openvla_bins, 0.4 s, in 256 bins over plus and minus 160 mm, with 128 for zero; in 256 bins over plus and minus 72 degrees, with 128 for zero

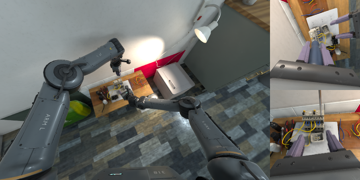R -109 -2 840, -45 -41 79, 83 -51 21, 64. L -134 -144 747, -3 36 93, -10 93 -36, 30. Base. Head -2 67. Camera 1175, 0 -39 -92

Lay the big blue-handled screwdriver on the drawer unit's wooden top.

128 128 128 128 128 128 173 128 123 117 128 128 128 0 128 128 128 128 128
